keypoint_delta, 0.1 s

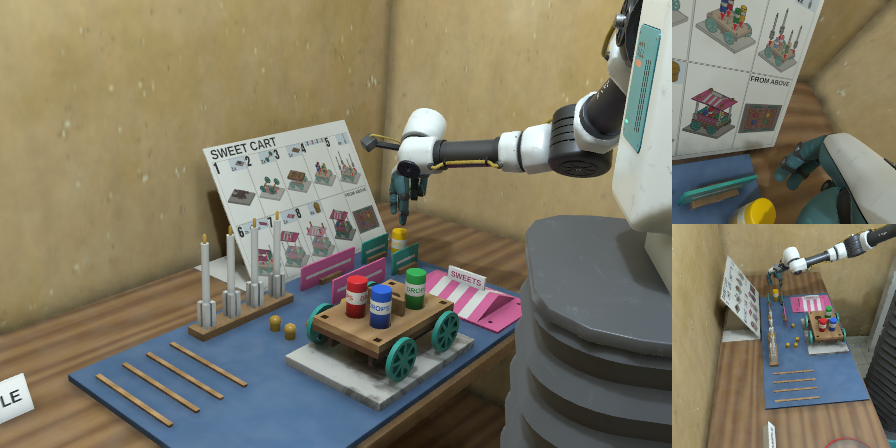R 152 493 1430, -1 100 -1, -7 1 100, 50, tips 15 15 124, 24 80 126, 7 80 125, -10 40 66, -21 39 60. Base. Camera 617, 1 34 94, 100 -3 0

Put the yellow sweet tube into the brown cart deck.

R499502503502500497501499506t500500500i500500500r500500500l500500500 B500500500
